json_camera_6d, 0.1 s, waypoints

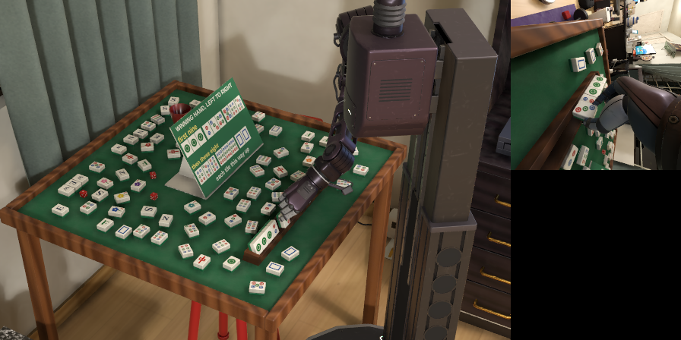R 74 114 2125, -52 49 70, -49 50 -72, 14, tips 13 20 104, 12 55 105, 6 37 53, -9 35 47, -18 35 43. Base. Camera 1367, 0 -82 -57
{"arm": {"position": [0.074, 0.114, 2.125], "rotation": [0.699, 0.715, 0.026, -0.487, 0.502, -0.715], "gripper": 0.014, "thumb": [0.013, 0.020, 0.104], "index": [0.012, 0.055, 0.105], "middle": [0.006, 0.037, 0.053], "ring": [-0.009, 0.035, 0.047], "little": [-0.018, 0.035, 0.043]}, "base": [0.000, 0.000, 0.000]}

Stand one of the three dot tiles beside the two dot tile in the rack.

{"arm": {"position": [0.070, 0.122, 2.128], "rotation": [0.699, 0.715, 0.016, -0.492, 0.497, -0.715], "gripper": 0.000, "thumb": [0.015, 0.040, 0.099], "index": [0.015, 0.037, 0.099], "middle": [0.006, 0.038, 0.053], "ring": [-0.008, 0.034, 0.047], "little": [-0.018, 0.034, 0.043]}, "base": [0.000, 0.000, 0.000]}
